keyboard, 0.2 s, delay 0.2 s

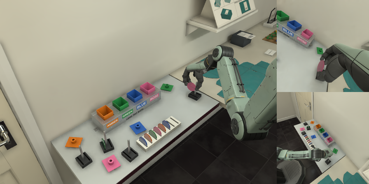R 260 722 965, 0 100 0, -58 -1 81, 41, tips 19 26 149, 31 90 150, 8 82 149, -13 51 68. Base. Camera 843, -2 62 79, 100 4 0

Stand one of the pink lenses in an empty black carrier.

> d4 f24 w7 q1 x15
